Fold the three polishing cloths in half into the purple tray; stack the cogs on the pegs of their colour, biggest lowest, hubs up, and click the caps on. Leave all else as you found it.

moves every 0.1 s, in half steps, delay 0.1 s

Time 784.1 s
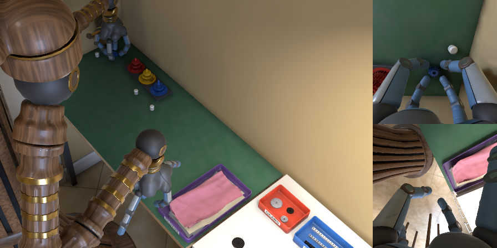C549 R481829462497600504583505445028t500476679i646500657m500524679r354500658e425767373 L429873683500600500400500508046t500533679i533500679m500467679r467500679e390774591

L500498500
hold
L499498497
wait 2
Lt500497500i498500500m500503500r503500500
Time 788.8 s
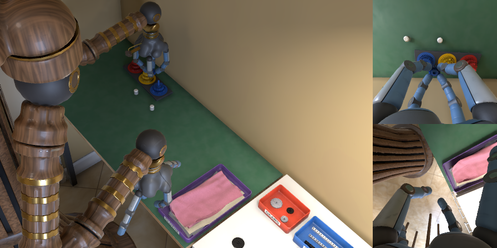C549 R481829462497600504583505445028t500476679i646500657m500524679r354500658e425767373 L476850631499600500400499507026t500522679i524500678m500476679r478500679e397782563

L519500483
L511502492
L502504496
L498504499
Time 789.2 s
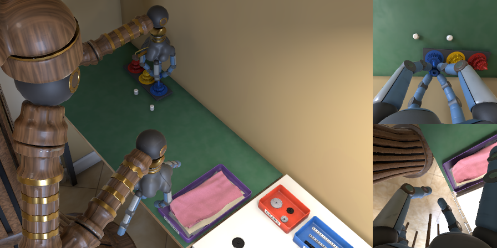C549 R481829462497600504583505445028t500476679i646500657m500524679r354500658e425767373 L482851627500600500400500507026t500522679i524500678m500476679r478500679e398782564

hold
L497498501
hold
hold
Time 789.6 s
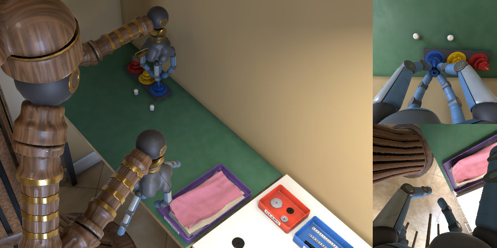C549 R481829462497600504583505445028t500476679i646500657m500524679r354500658e425767373 L482851627500600500400500507026t500522679i524500678m500476679r478500679e398782564

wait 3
L496500498
L496502498
L498504499
L498506499
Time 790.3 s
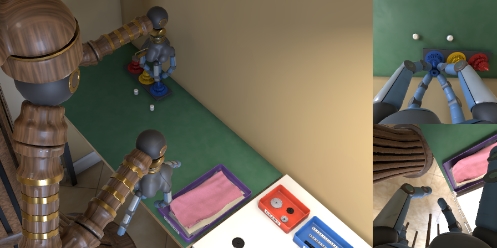C549 R481829462497600504583505445028t500476679i646500657m500524679r354500658e425767373 L481852627500600500400500507026t500522679i524500678m500476679r478500679e398782564

L498508499
L498510499
L498510499
L497508501
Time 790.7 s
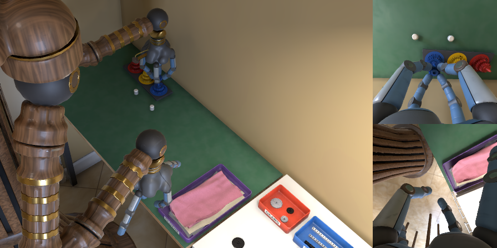C549 R481829462497600504583505445028t500476679i646500657m500524679r354500658e425767373 L481854626500600500400500507026t500522679i524500678m500476679r478500679e398782564

L497508501
L498508499
L498510499
L498510499
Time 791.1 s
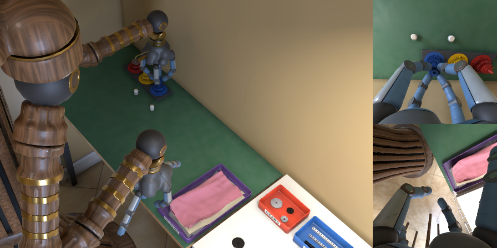C549 R481829462497600504583505445028t500476679i646500657m500524679r354500658e425767373 L481856627500600500400500507026t500522679i524500678m500476679r478500679e398782564

L500508500
L498508499
L498508499i492501496m500511495
L498508499
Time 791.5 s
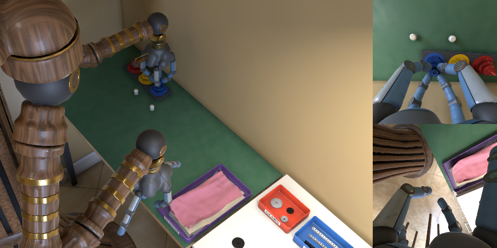C549 R481829462497600504583505445028t500476679i646500657m500524679r354500658e425767373 L481859627500600500400500507026t500522679i524500678m500476679r478500679e398782564

L498508499
L498510499
L498510499
L498508499e497498507
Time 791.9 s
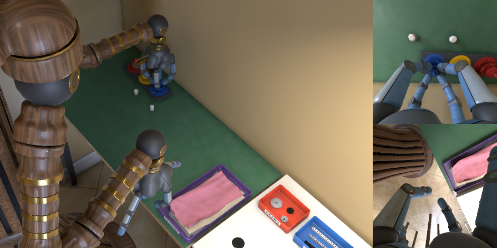C549 R481829462497600504583505445028t500476679i646500657m500524679r354500658e425767373 L481861627500600500400500507026t500523679i524500678m500477679r478500679e399782564

L498506499
L497502501
hold
hold
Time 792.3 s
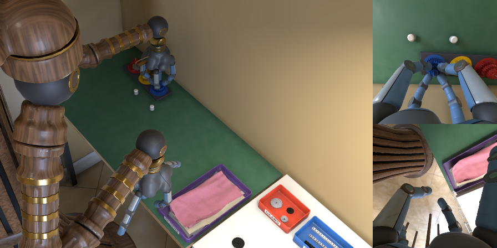C549 R481829462497600504583505445028t500476679i646500657m500524679r354500658e425767373 L481863627500600500400500507026t500522679i524500678m500477679r478500679e398782565

hold
Lt500495498i494500498m499507497r507500497
Lt500498499i498500499m500503499r502500499
Lt500501500i501500500m500499500r499500500
Lt500501500m500499500r499500500
Lt500502500i502500500m500498500r498500500
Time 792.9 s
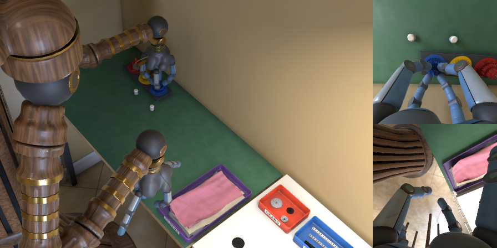C549 R481829462497600504583505445028t500476679i646500657m500524679r354500658e425767373 L481862627500600500400500507028t500523679i525500679m500476680r477500679e398782565

Lt500502500i502500500m500498500r498500500
Lt500506500i506500500m500494500r494500500
Lt500506500m500494500r493500500
Lt500505500m500495499
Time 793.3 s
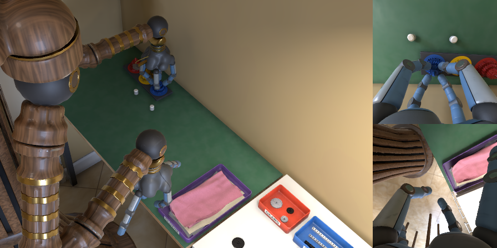C549 R481829462497600504583505445028t500476679i646500657m500524679r354500658e425767373 L481862627500600500400500507034t500527679i527500679m500473680r474500679e398782565

hold
hold
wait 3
L498496499
L498484499
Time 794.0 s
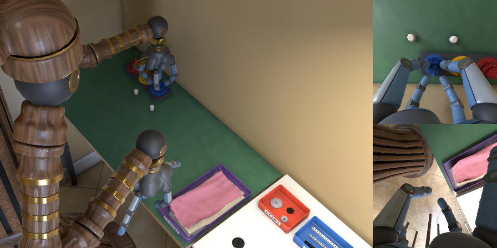C549 R481829462497600504583505445028t500476679i646500657m500524679r354500658e425767373 L481862627500600500400500507044t500532679i531500679m500468679r468500679e398782565

L498472499
L498462495
L496458489t500497500i497500500m500502500r504500500
L492468476t500498499i498500499m500502499r503500498
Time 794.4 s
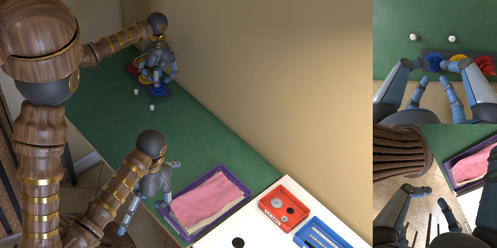C549 R481829462497600504583505445028t500476679i646500657m500524679r354500658e425767373 L481857626500600500400500507044t500532679i531500679m500468679r468500679e398782564

L490482462t500495498i493500498m500507498r508500497
L489492453500502500500t500498500i498500500m500503500r502500500
L487500447t500498499i497500499m500502499r503500499
L486506447t500500501i501500501m500499501r498500501
